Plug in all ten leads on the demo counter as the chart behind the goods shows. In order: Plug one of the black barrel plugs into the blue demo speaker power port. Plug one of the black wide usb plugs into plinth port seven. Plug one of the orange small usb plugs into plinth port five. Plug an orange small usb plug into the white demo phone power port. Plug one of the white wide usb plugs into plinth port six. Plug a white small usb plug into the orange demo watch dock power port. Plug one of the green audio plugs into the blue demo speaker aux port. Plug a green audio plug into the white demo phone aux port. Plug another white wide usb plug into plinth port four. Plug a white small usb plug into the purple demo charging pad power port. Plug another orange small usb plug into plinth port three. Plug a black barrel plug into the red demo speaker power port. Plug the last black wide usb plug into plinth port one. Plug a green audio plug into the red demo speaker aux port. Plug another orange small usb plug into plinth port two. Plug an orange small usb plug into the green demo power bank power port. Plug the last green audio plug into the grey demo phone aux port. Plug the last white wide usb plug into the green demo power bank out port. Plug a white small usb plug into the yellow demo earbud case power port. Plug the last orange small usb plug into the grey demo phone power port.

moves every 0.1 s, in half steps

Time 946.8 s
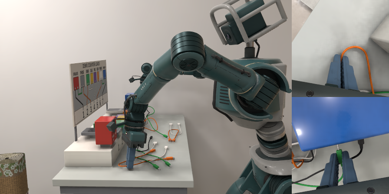C508 R494574683487599500509501600009e575524676 L482594501484599495467499594002e527498452

R501500498
hold
hold
hold
R496498500
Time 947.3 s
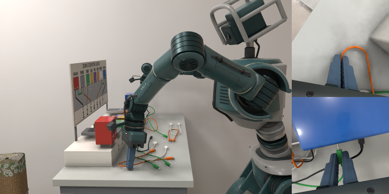C508 R494574683487599500509501600009e575524676 L482594501484599495467499594002e527498452

R493498501
R492500498
R492500498
R493500501
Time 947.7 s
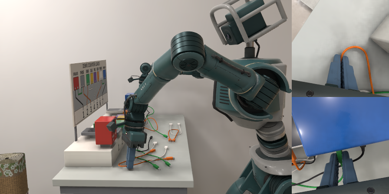C508 R492573683487599500509501600009e574524675 L482594501484599495467499594002e527498452

R493500501
R491500500
R491500500
R490500501
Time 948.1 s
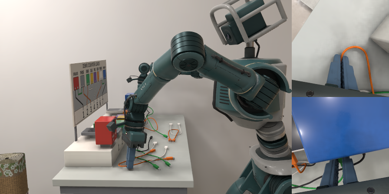C508 R490573683488599500509501600009e572523675 L482594501484599495467499594002e527498452

R490500501499500502500
R488502500
R487500500
R486500501
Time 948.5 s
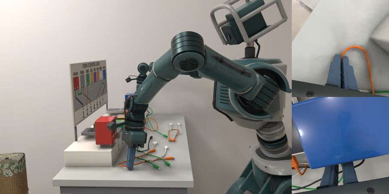C508 R489573683488599500509501600009e570523674 L482594501484599495467499594002e527498452

R484500500
R481500501
R478502502
R474502502
